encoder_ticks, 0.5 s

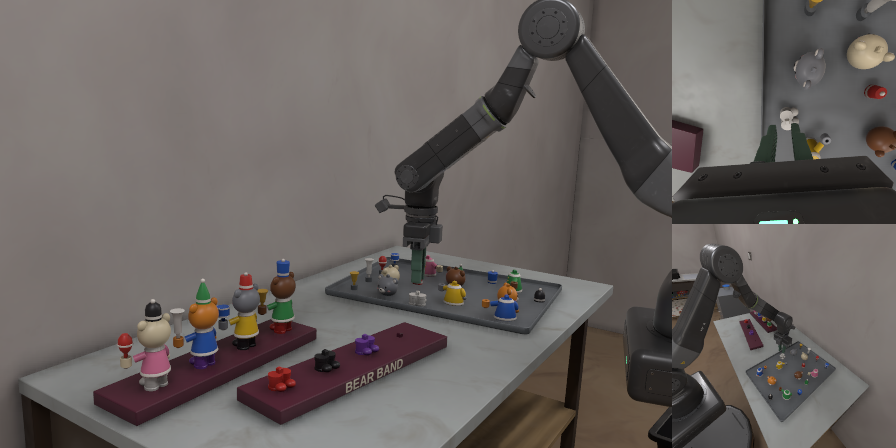R joints 4 48 82 0 50 -6, 583 -97 71, 0 0 -100, 4 -100 0, 20. Torso joints 441. Base. Camera 254 1192 458, 37 -91 -21, -93 -38 2
2088,2593,2986,2050,2614,1982,20,441,0,0,2048

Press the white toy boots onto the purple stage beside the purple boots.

2095,2602,2986,2047,2605,1976,20,441,0,0,2048
